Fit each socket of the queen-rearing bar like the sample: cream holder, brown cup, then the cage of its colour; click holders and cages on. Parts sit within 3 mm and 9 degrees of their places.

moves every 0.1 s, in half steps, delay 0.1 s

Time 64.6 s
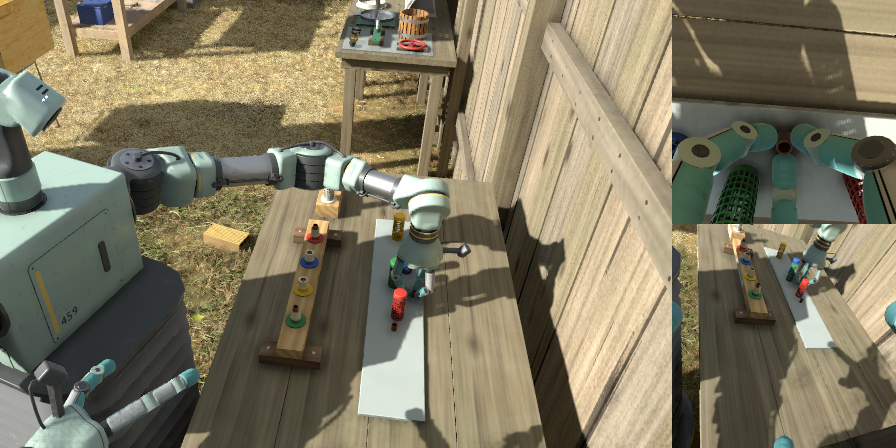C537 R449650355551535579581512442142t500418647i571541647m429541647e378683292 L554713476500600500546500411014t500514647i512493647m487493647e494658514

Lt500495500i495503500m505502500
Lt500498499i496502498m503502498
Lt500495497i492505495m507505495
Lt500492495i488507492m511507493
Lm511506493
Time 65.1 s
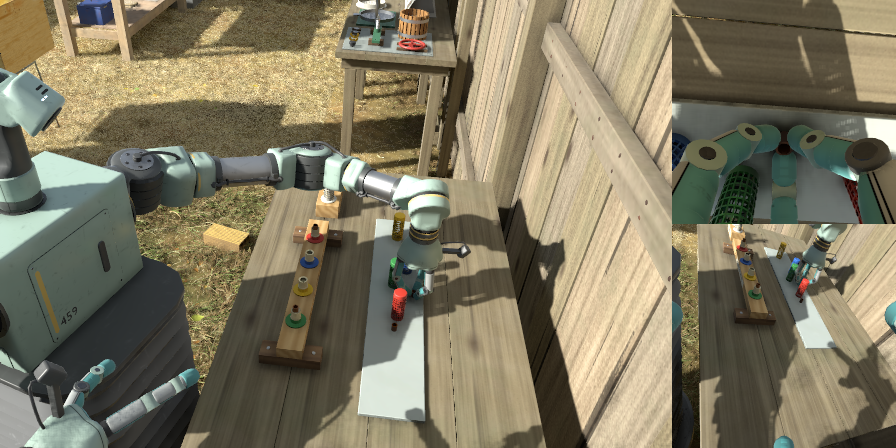C537 R449650355551535579581512442142t500418647i571541647m429541647e378683292 L554713476500600500546500411008t500512647i510494647m489494647e494659514

hold
L496482500
L494456500
L480424499m510506494
L458400495
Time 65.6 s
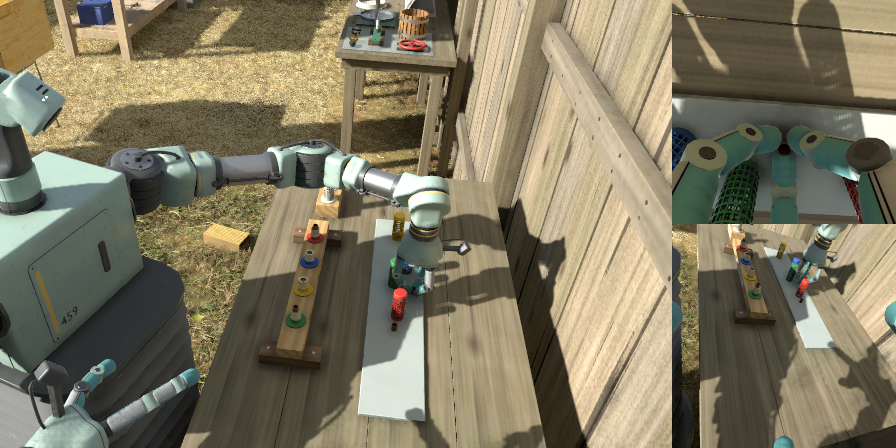C537 R449650355551535579581512442142t500418647i571541647m429541647e378683292 L553710476500600500546500411007t500511646i509495647m490494646e494658515

L425398491
L397412489e475472548
L375438487
L363462486
L354480485
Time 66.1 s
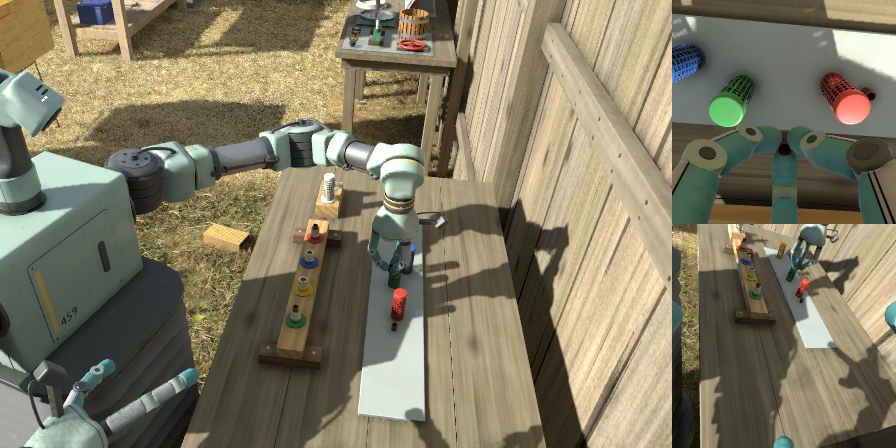C537 R449650355551535579581512442142t500418647i571541647m429541647e378683292 L539693474501600500545499411007t500511646i509495647m490495646e490650523

L352490485
L352496485
L352498483
L360500484
L379500487
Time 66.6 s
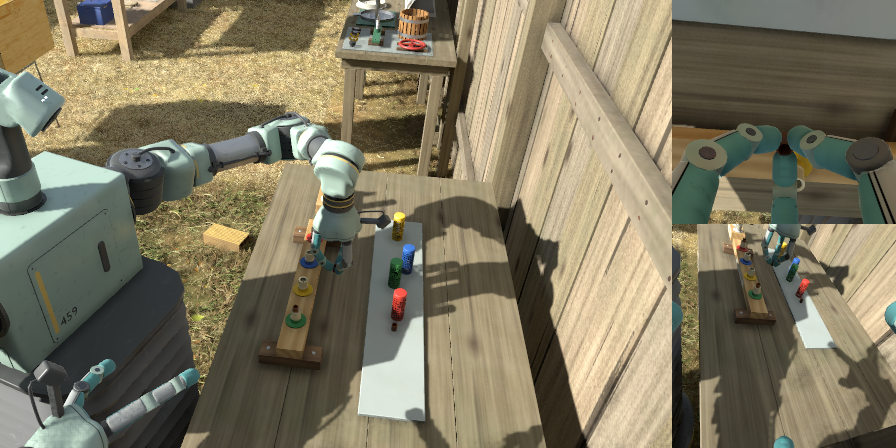C537 R449650355551535579581512442142t500418647i571541647m429541647e378683292 L507691470501600500545499411007t500511646i509495647m489495646e483651533

L411500490
L450498496
hold
hold
hold
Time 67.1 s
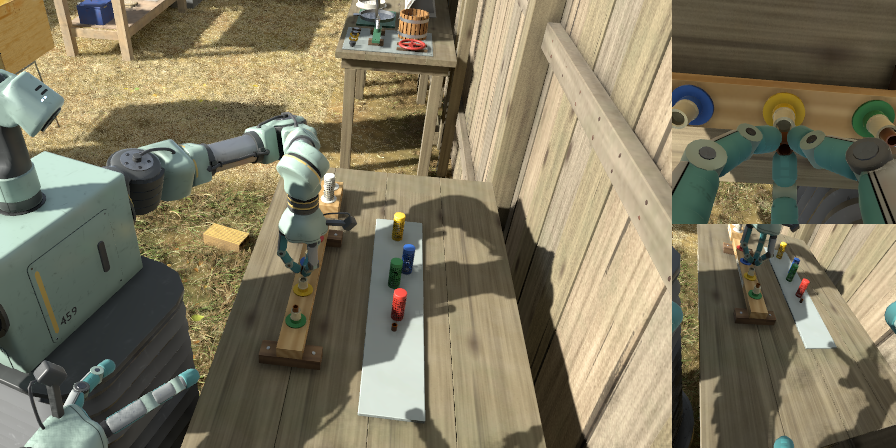C537 R449650355551535579581512442142t500418647i571541647m429541647e378683292 L493691468501600500546499411007t500511646i509495647m489495646e481652535

L498498500
L498500500
L498506500
L498514500
L498520500
L498520500
L498516500
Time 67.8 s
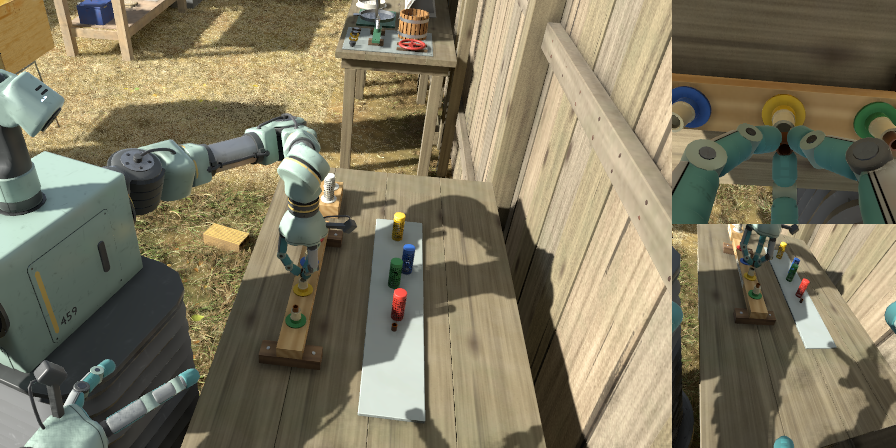C537 R449650355551535579581512442142t500418647i571541647m429541647e378683292 L493693468500600500546500411007t500511646i509495647m490495646e481653535

L498512502
L498510502
hold
L498504500t500491495m509505495
L498500500
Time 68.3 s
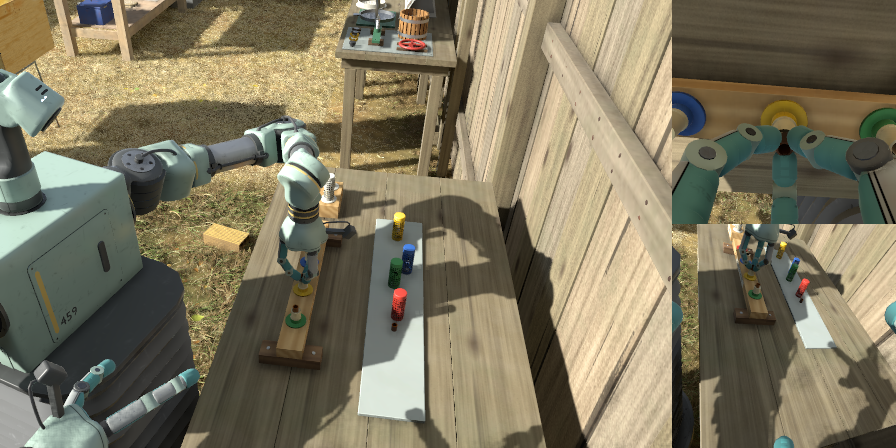C537 R449650355551535579581512442142t500418647i571541647m429541647e378683292 L493696468500600500546500411007t500511646i509495647m490495646e480655535

hold
hold
L498498500t500496498i495503497m505503498
L498496500t500500501i499500500m500501500
Lt500501500i501499500m499499500
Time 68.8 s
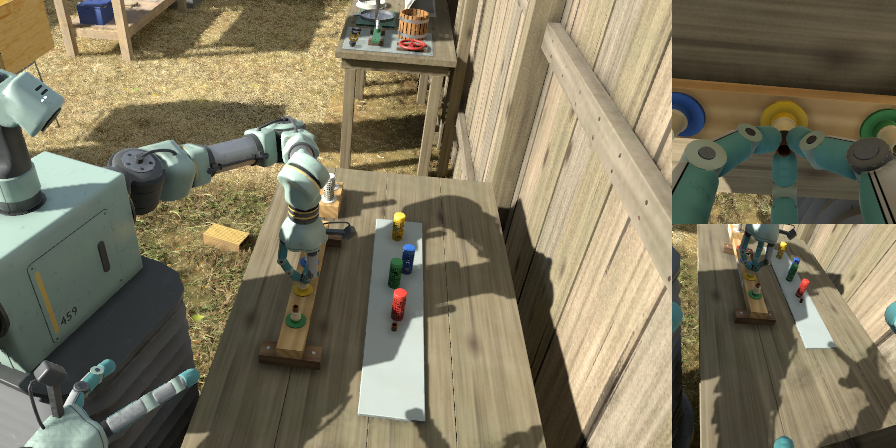C537 R449650355551535579581512442142t500418647i571541647m429541647e378683292 L493697468500600500546500411007t500511646i509494647m489494646e480655535

Lt500502500i502499500m498499500
Lt500503499i503498499m497498499
Lt500505500i506497500m496497500
Li505498500m497498500
hold
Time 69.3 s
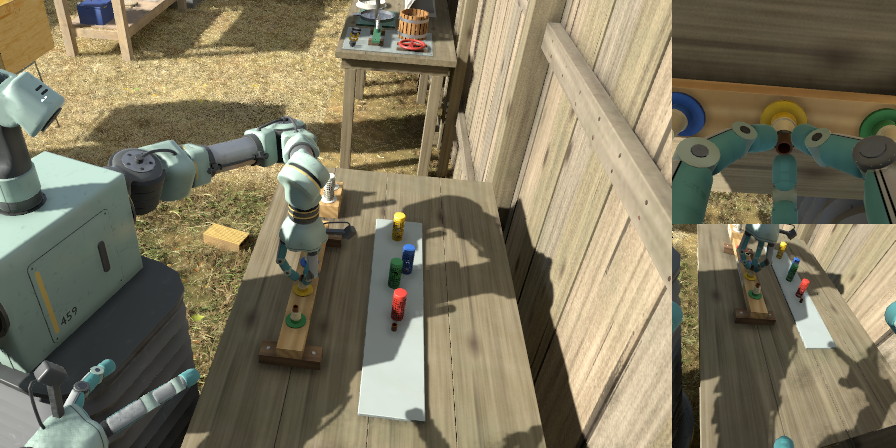C537 R449650355551535579581512442142t500418647i571541647m429541647e378683292 L493696468500600500546500411016t500516646i513492646m486492646e481655535

Lt500501500
hold
L498498502
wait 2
L502476500500504500500t500501500m500499500
L512458495500508500500
L545458483500520500500
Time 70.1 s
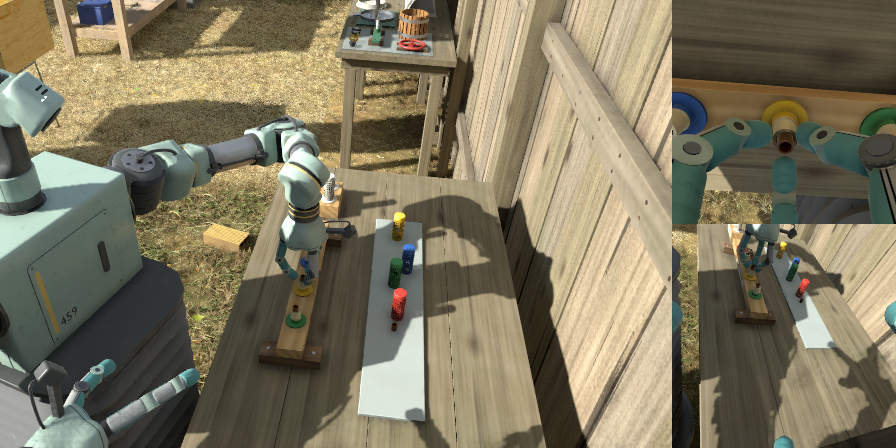C537 R449650355551535579581512442142t500418647i571541647m429541647e378683292 L493695468500600500545500411021t500519647i516491647m484491647e480654535

L582474468500530500500
L609490458500538500500
L623496453502540500500
L623498453502540500500e549490428
L623498455500540498500e547488424
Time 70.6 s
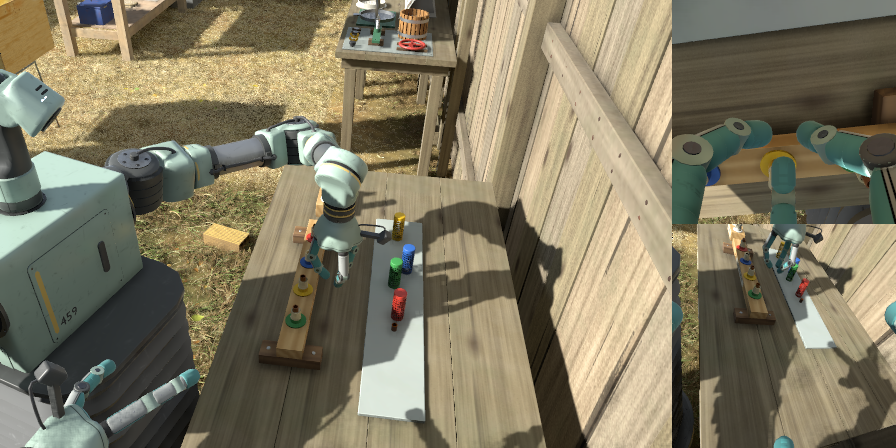C537 R449650355551535579581512442142t500418647i571541647m429541647e378683292 L512691461499600500524500403022t500519647i516491647m484490647e488650527

L621500455500540498500e544490421
L619508457500540498500
L600540463500540498500
L576572472500538498500
L545590483500528498500
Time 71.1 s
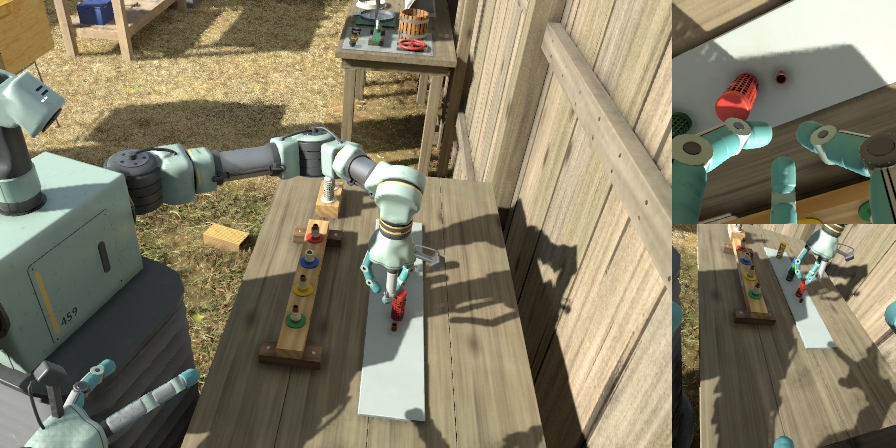C537 R449650355551535579581512442142t500418647i571541647m429541647e378683292 L534693453499600500499500400022t500519647i516491647m484490647e497648511

L522584492
L506554498
L498526502
hold
hold
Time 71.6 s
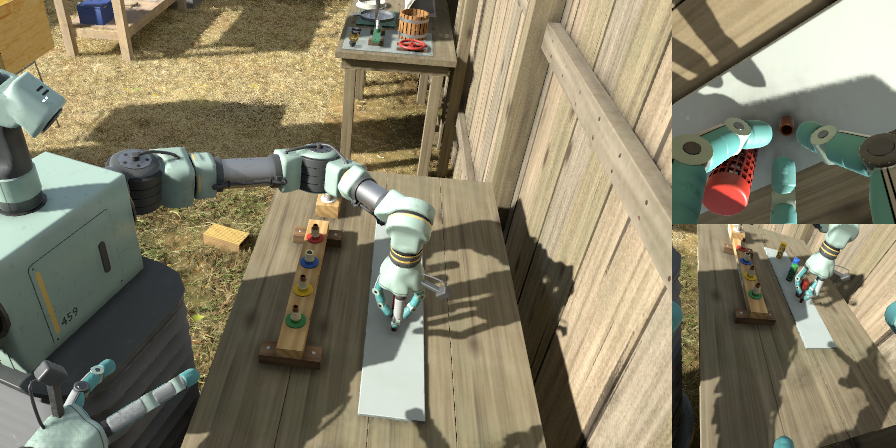C537 R449650355551535579581512442142t500418647i571541647m429541647e378683292 L540707451500600500486500401022t500519647i516491647m484490647e498655507

L498498500
hold
L498504500
L498512498
L498522498
L498526498
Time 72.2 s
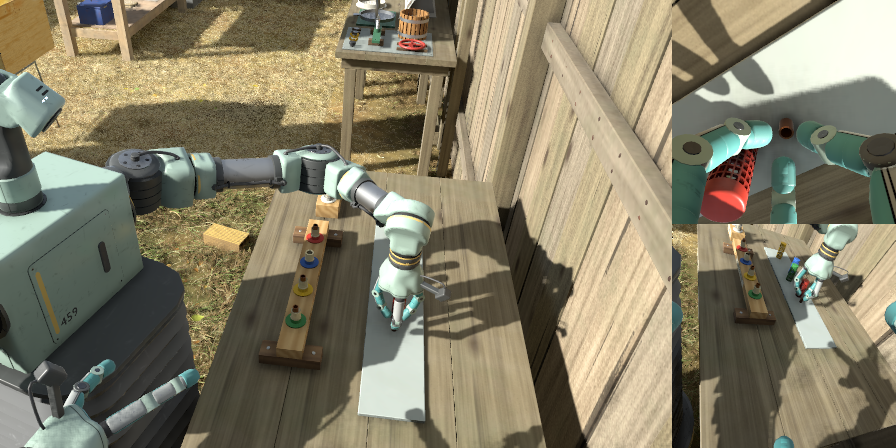C537 R449650355551535579581512442142t500418647i571541647m429541647e378683292 L540709451500600500486500401022t500519647i516491647m484490647e498656507

L498524500t500495500i495502500m504503500
L498516500
L498508500t500495500i495502500m504503500
L498502500t500495500i495503500m505503500
Lt500495500i495503500
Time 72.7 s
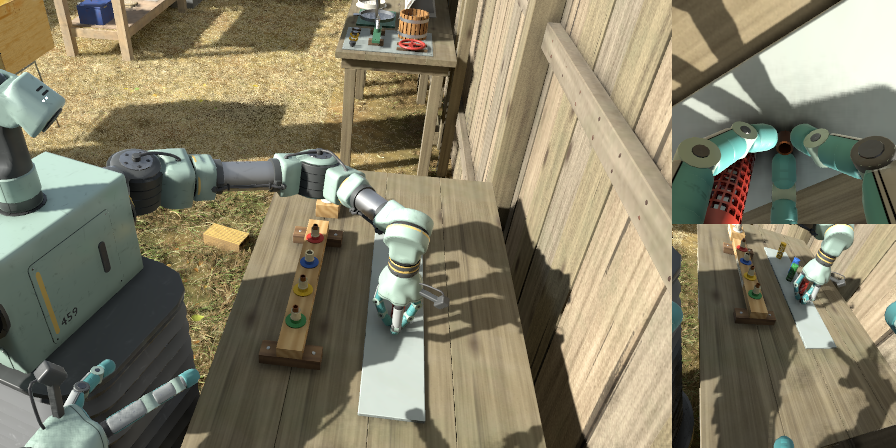C537 R449650355551535579581512442142t500418647i571541647m429541647e378683292 L540713451500600500486500401012t500514647i512493647m488493647e498658507

Lt500499500i497502500m501500500
Lt500497498i495503497m505503497
L498500502t500494496i491505494m509505494
Lt500491495i489507492m512507493
hold
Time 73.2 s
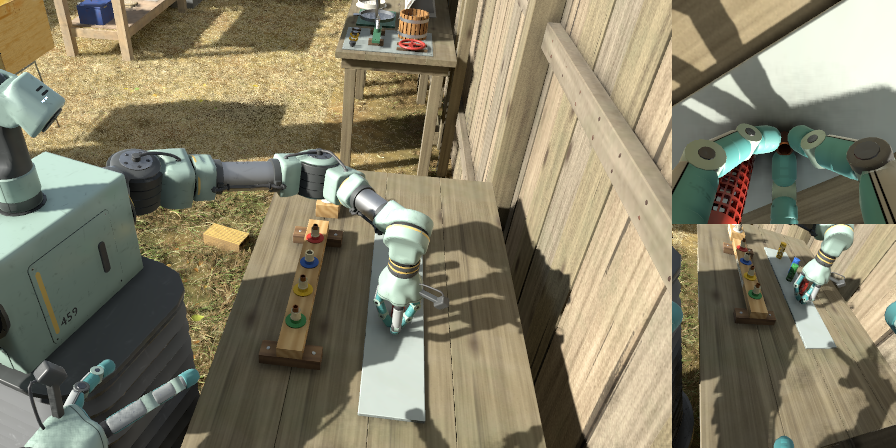C537 R449650355551535579581512442142t500418647i571541647m429541647e378683292 L540713451500600500486500401007t500512646i509494647m490494646e498658507

L498494502i490506494m511506494
L498472500
L498446500
L498410500
L492390507
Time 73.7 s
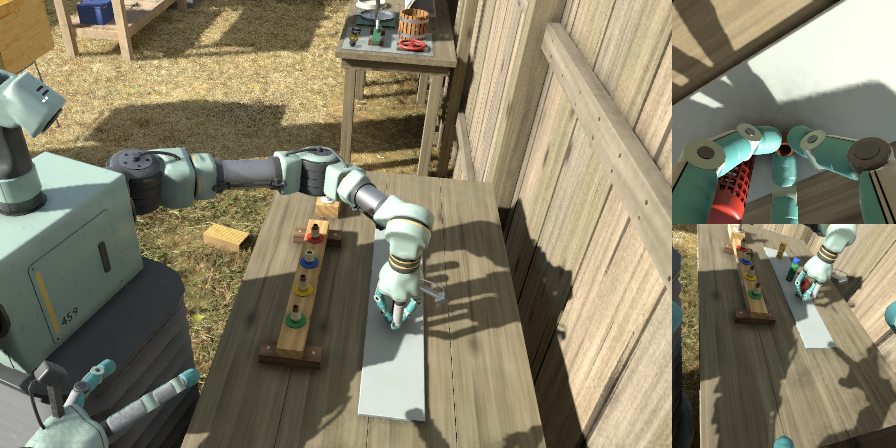C537 R449650355551535579581512442142t500418647i571541647m429541647e378683292 L540709451500600500486500401007t500512646i509495646m490494646e498657507

L472394524e494446525
L445416548e480464552
L421448572
L408472585
L400490592
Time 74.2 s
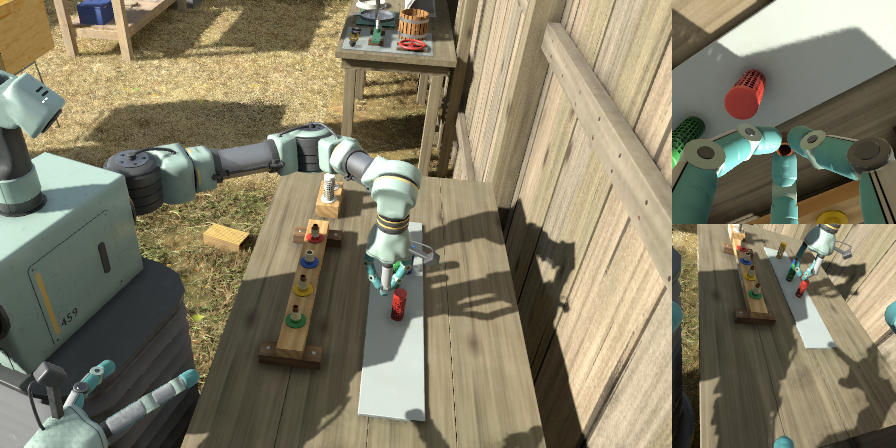C537 R449650355551535579581512442142t500418647i571541647m429541647e378684292 L532691458501600500486500401007t500512646i509495646m490494646e495647514

L398498592
L398498592
L398498592
L398498592
L400498590
